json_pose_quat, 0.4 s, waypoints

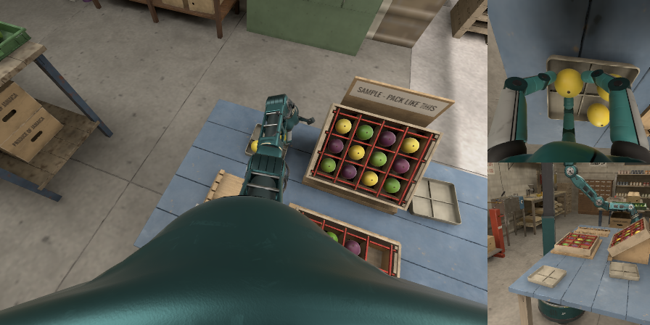R 621 -164 42, 0 0 -100, -72 70 0, 47, tips 0 -32 152, 27 16 152, -27 16 152. Base. Camera 94 -1 799, 47 -1 -88, -1 -100 0
{"arm": {"position": [0.621, -0.164, 0.042], "rotation": [0.003, 0.388, -0.922, 0.001], "gripper": 0.047, "thumb": [0.000, -0.032, 0.152], "index": [0.027, 0.016, 0.152], "middle": [-0.027, 0.016, 0.152]}, "base": [0.000, 0.000, 0.000]}

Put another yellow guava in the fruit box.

{"arm": {"position": [0.621, -0.164, 0.069], "gripper": 0.028, "thumb": [0.000, -0.017, 0.146], "index": [0.007, 0.004, 0.143], "middle": [-0.008, 0.004, 0.143]}, "base": [0.000, 0.000, -0.001]}
